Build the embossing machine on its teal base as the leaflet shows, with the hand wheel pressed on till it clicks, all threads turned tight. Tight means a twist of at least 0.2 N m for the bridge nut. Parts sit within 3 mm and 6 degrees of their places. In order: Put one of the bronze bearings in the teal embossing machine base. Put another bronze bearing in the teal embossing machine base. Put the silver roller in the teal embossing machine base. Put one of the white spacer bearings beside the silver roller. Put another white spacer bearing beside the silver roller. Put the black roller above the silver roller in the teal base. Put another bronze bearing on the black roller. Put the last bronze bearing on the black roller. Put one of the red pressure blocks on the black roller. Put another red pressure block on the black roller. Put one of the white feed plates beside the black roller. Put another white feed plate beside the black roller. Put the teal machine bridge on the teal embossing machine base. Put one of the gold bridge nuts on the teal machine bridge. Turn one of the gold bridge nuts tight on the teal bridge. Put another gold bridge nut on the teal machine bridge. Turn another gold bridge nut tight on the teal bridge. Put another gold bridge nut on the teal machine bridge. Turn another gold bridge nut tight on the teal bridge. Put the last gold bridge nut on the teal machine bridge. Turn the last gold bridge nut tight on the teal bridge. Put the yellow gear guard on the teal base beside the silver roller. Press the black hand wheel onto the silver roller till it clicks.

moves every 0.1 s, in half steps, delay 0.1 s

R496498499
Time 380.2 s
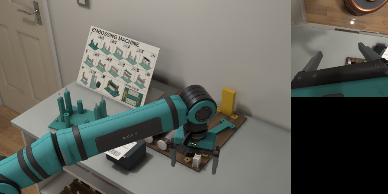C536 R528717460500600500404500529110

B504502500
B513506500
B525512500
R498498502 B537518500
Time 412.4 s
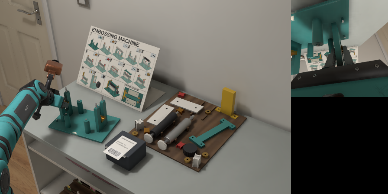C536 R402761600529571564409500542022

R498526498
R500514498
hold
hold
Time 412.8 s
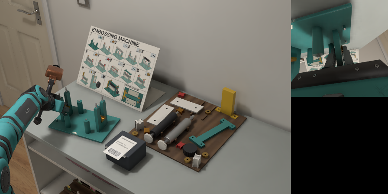C536 R402764600529571564409500542022

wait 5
R500498498
hold
hold
R500498498500500500522
hold
hold
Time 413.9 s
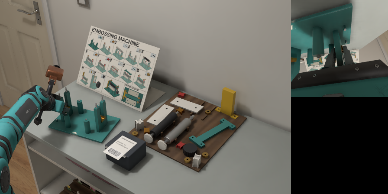C536 R403765600529572564409500542044

hold
R498492498
R498482498
R498458498
R498430498
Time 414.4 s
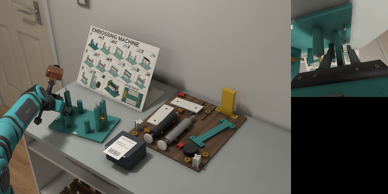C536 R402763600529572563409500542044

R500404498
R500386498498500500500
R516386493496502501500
R540398486491504504500
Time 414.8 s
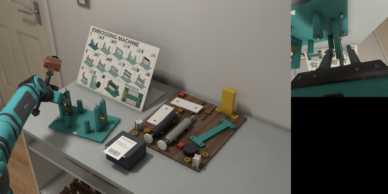C536 R403751600529572563409500542044

R573420477486506507500
R603444472484506509500
R622464468481506510500
R631478464479506510500
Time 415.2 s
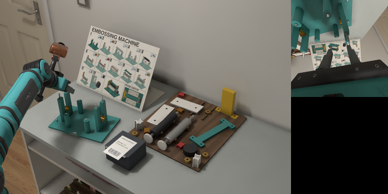C536 R414736597528578556410500544044

R635490462479508510500
R636498461479508510500
R638504461479508510500
R638510461479508510500
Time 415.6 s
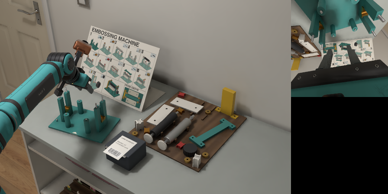C536 R436735591524585546412499547044

R638514461479508510500
R638518461479508510500
R638520461479508510500
R636524461479508510500
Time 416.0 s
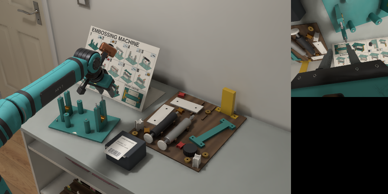C536 R458737585520591536414499551044

R635526462481508510500
R633528462481508510500
R633532462479508510500
R633534462479508512500
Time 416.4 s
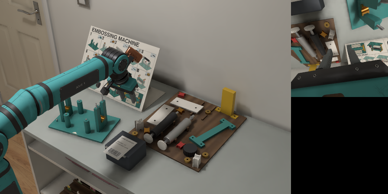C536 R478740580516595527416499554044

R631540464479508512500
R631542464481508512500
R627548465481508512500
R625552464481506512500
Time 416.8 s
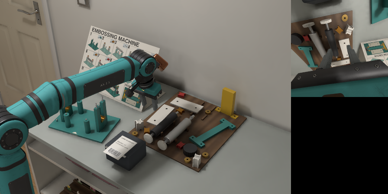C536 R502747574509599514418499558044

R614560466481506512500
R599562471481506510500
R573560477486506507500
R544550485489504506500
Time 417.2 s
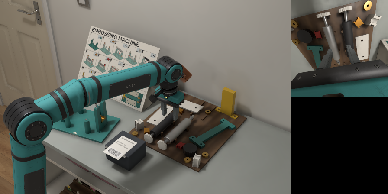C536 R520757569502600504421499561044

R521532490
R507516495
hold
hold
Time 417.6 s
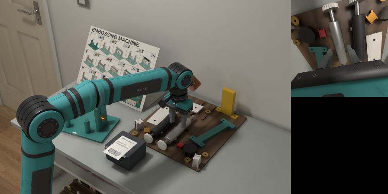C536 R525763567500600500421500562044

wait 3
R496498499
hold
R496496499
R496496499
hold
hold
R498504500
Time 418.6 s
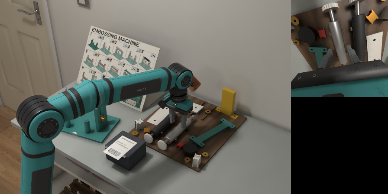C536 R524763567500600500421500562044

R498512500
R498524500
R496534499
R496540499
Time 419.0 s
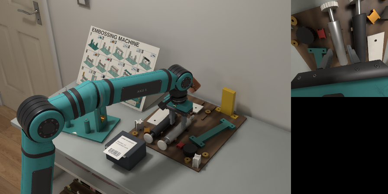C536 R524766567500600500421500562044

R498538500
R498530500
R498522498
hold
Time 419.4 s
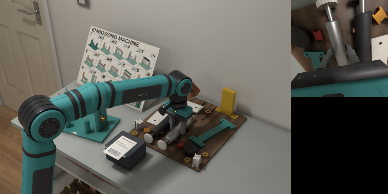C536 R524772568500600500421500562044

hold
hold
hold
R498498500500500500460
R498498500500500500460
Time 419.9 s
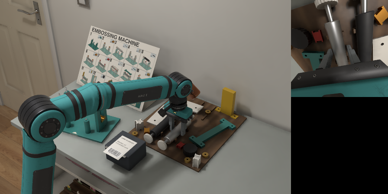C536 R524773567500600500421500562043

R498498500500500500460
R498498500500500500490
R498490500500500500490
R496480499500500500490
R494456499500506500500
R488424499500514498500
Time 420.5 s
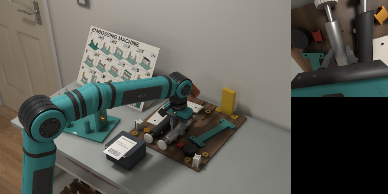C536 R524772568500600500421500562036

R472400504500526498500
R448384511500534500500
R425382516500540500500
R405390520500542500500
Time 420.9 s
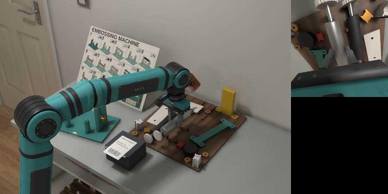C536 R519757569500600500431500573036

R392404523500542500500
R384416525500542500500
R377426528500544500500
R370434531500544500500
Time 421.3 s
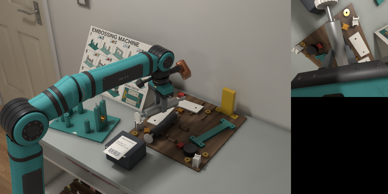C536 R502743573500600500451500587036

R366442530500544500500
R364450531500542500500
R364456531500542500500
R362462531500542500500
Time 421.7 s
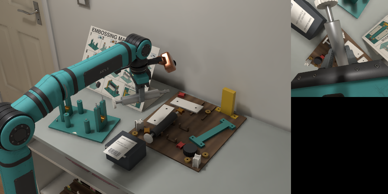C536 R481734578501600500474500597036

R360468532502544500500
R360474532502544500500
R358482532502544502500
R358490532500542502500
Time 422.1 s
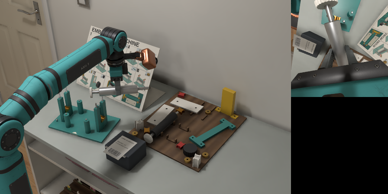C536 R462730583501600500496500600036

R358500532500542502500
R360512532500542500500
R373528529500542500500
R390546525500538502500
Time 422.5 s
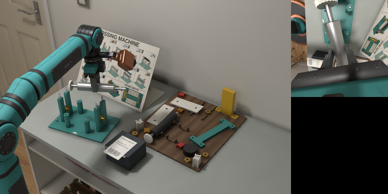C536 R436730589501600500523500597036

R420552519502532502500
R451550510502522502500
R477534503500514502500
hold
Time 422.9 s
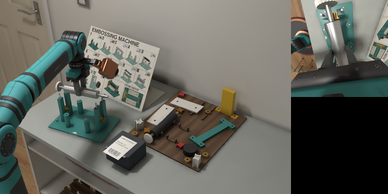C536 R424739592500600500540500592036

R496504499500504500500
hold
R498496498
hold
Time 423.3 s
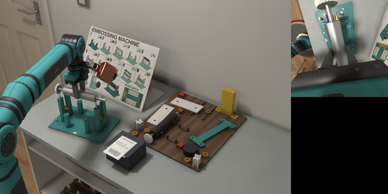C536 R423740592500600500542500591036

hold
hold
R500496498
R502496498
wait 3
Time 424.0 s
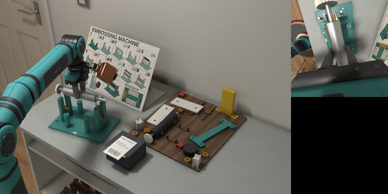C536 R423741592500600500542500591036

R498504498500500498500
R498516498498500498500
R498532498
R500546498
R501564496
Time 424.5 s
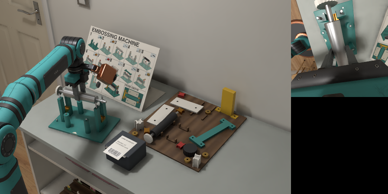C536 R423744592501600499542500591036

R501576496
R501578496
R500572498
R498554498
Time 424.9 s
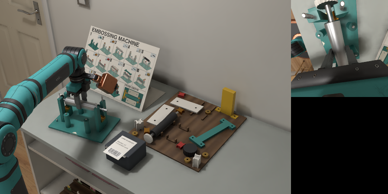C536 R424757592501600499542500591036

R498536498
R498518498
R500510498
R500502500
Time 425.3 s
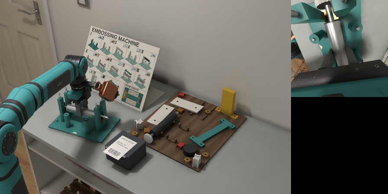C536 R423764592501600499542500591036

hold
hold
R500500498500500498510
R498500498500500498508
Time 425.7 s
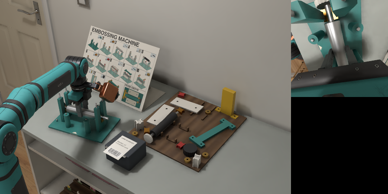C536 R424764592501600499542500591036

hold
hold
R500496498
R500486498
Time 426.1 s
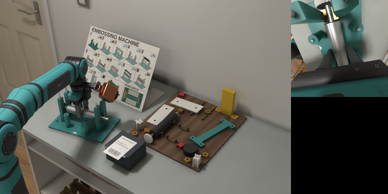C536 R423765592501600500542500591044

R502472498
R507446497500500502500
R518424494
R539412488500494500500
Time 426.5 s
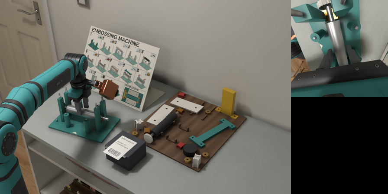C536 R425758592501600499542500591044

R565412484500486500500
R584424482500472500500
R595440480500462500500
R599456477500456500500
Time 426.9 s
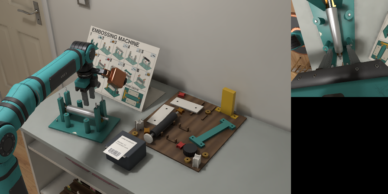C536 R436745589501600500530500595044

R604468476500454500500
R606478474500454500500
R608488475500452500500
R608498477500452500500
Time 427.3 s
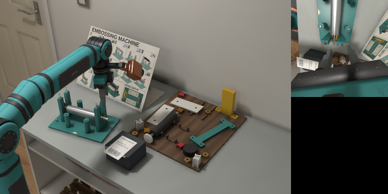C536 R454741586500600500504500600044

R606510476500452500500
R603522478500454498500
R599534477500454498500
R591552479500454498500
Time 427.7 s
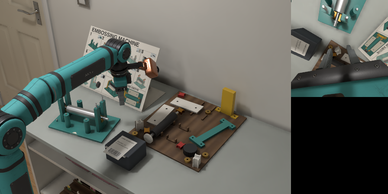C536 R469743583500600500480500598044

R582568481500458500500
R563582485500470500500
R545586490
R525574491
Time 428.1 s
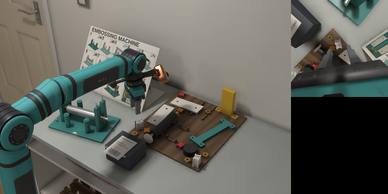C536 R483757580499600500459500591044

R511552494
R503530497
hold
hold
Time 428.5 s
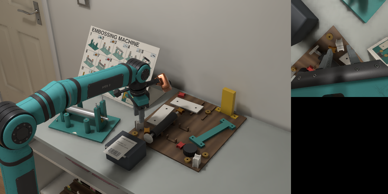C536 R484764579500600500459500591044

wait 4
R496496499
hold
hold
hold
R498504500500500500487
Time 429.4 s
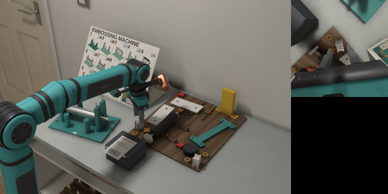C536 R484764579500600500459500591044

R496512499
R496520499
R496524499
R498524500
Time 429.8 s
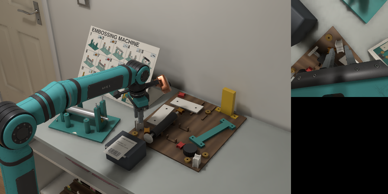C536 R484766579500600500459500591031

R498524500
R498520500
R498514498
hold
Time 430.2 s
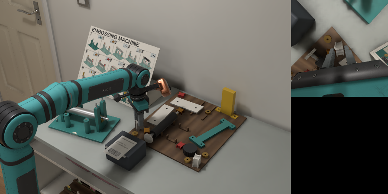C536 R484770580500600499459500591031

hold
hold
hold
R498498500502500498470
hold
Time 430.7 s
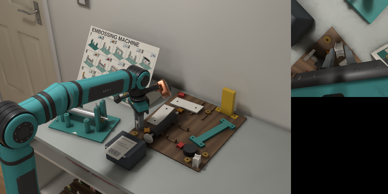C536 R484771579500600500459500591031

hold
R498498500500500500500
R498490500
R498478498
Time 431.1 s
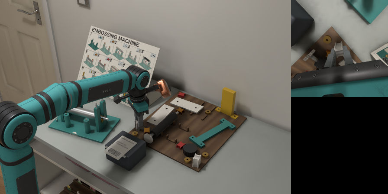C536 R484771579500600500459500591022

R490456498498492500500
R478428499498482500500
R459404501500470500500
R438388503500460500500
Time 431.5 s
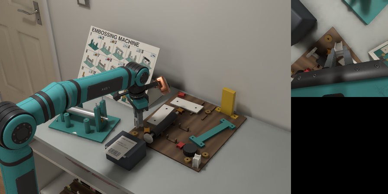C536 R482764580500600499453501589022

R421382505502456502500
R408384506500454502500
R400390507500454502500
R392396507500452500500
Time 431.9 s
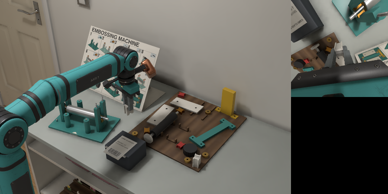C536 R472748580500600500436500577022

R388410506500454502500
R386428505502456502500
R398464506500462502500
R419504505502466502500
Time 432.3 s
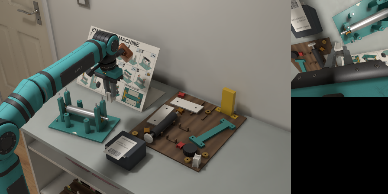C536 R455732582500600499418501557022

R446534502500474502500
R471546500
R488536499500492500500
R497520497
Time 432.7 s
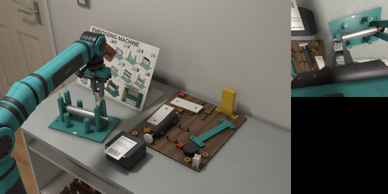C536 R444736582500600499410500543022

hold
hold
hold
hold
hold
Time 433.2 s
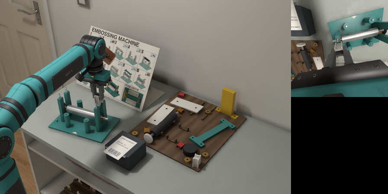C536 R444738582500600499409500542022

hold
R500500498
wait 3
R498504498
R498508498
